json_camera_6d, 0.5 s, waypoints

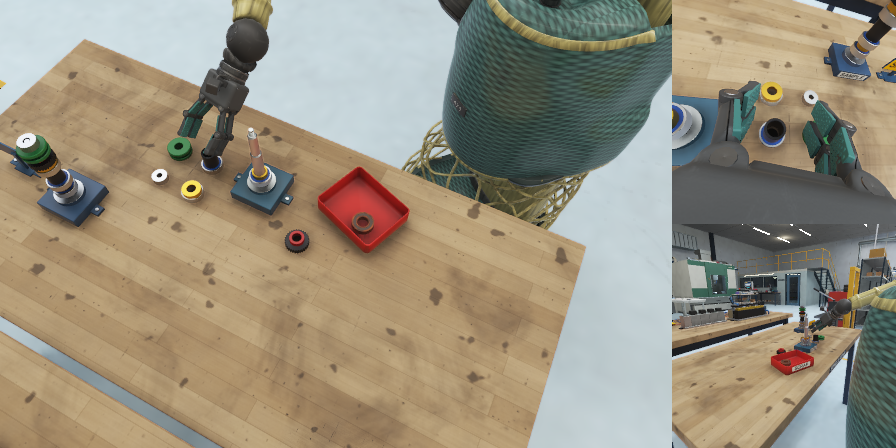R -293 -184 1088, -48 84 26, -78 -55 30, 68. Camera 966, 1 -49 -87
{"arm": {"position": [-0.293, -0.184, 1.088], "rotation": [-0.391, 0.064, -0.918, -0.784, -0.545, 0.296], "gripper": 0.068}}

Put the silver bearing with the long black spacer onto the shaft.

{"arm": {"position": [-0.292, -0.152, 1.144], "rotation": [-0.391, 0.064, -0.918, -0.783, -0.547, 0.295], "gripper": 0.068}}
